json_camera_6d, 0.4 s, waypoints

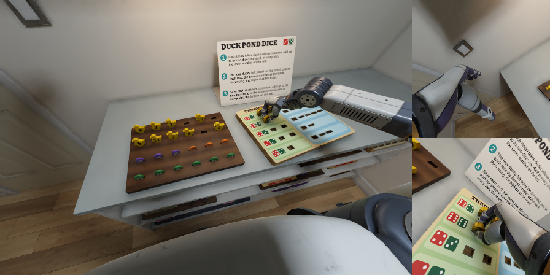R 282 -89 634, 0 63 78, -34 -73 59, 8, tips 16 34 124, 24 56 126, 6 57 126, -10 43 56, -22 42 51. L -508 -244 282, 0 63 78, 25 75 -61, 96, tips 15 12 123, 21 -106 124, 4 -106 125, -13 -107 122, -28 -104 102. Base. Head -15 51. Camera 1285, 0 -63 -78
{"right": {"position": [0.282, -0.089, 0.634], "rotation": [-0.939, 0.268, -0.215, -0.344, -0.733, 0.587], "gripper": 0.008, "thumb": [0.016, 0.034, 0.124], "index": [0.024, 0.056, 0.126], "middle": [0.006, 0.057, 0.126], "ring": [-0.010, 0.043, 0.056], "little": [-0.022, 0.042, 0.051]}, "left": {"position": [-0.508, -0.244, 0.282], "rotation": [0.968, -0.197, 0.158, 0.252, 0.754, -0.607], "gripper": 0.096, "thumb": [0.015, 0.012, 0.123], "index": [0.021, -0.106, 0.124], "middle": [0.004, -0.106, 0.125], "ring": [-0.013, -0.107, 0.122], "little": [-0.028, -0.104, 0.102]}, "base": [0.000, 0.000, 0.000], "head": [-0.255, 0.893]}

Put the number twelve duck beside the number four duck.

{"right": {"position": [0.282, -0.089, 0.632], "rotation": [-0.939, 0.268, -0.216, -0.344, -0.732, 0.588], "gripper": 0.009, "thumb": [0.016, 0.032, 0.125], "index": [0.024, 0.058, 0.126], "middle": [0.007, 0.059, 0.126], "ring": [-0.010, 0.043, 0.056], "little": [-0.021, 0.041, 0.052]}, "left": {"position": [-0.508, -0.244, 0.283], "rotation": [0.968, -0.197, 0.158, 0.252, 0.754, -0.607], "gripper": 0.096, "thumb": [0.015, 0.012, 0.123], "index": [0.021, -0.106, 0.124], "middle": [0.004, -0.106, 0.125], "ring": [-0.013, -0.107, 0.122], "little": [-0.028, -0.104, 0.102]}, "base": [0.000, 0.000, 0.000], "head": [-0.255, 0.893]}
